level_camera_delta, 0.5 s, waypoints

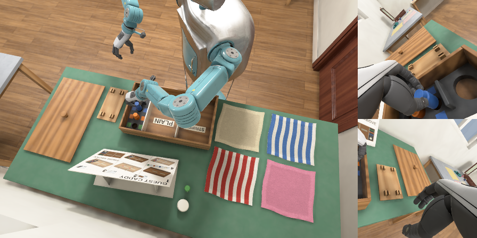R -324 851 727, 0 100 0, -90 0 -44, 50, tips 15 15 124, 21 79 126, 4 79 126. L -270 955 480, 0 100 0, 100 0 -5, 15, tips 16 -30 124, 20 -61 125, 4 -60 125. Base. Camera 1063, -4 93 37, 100 4 0

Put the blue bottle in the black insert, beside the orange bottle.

R500500500500500500501t500500500i500500500m500500500 L500503500501518499485t501472489i500519493m501509496 B500500500
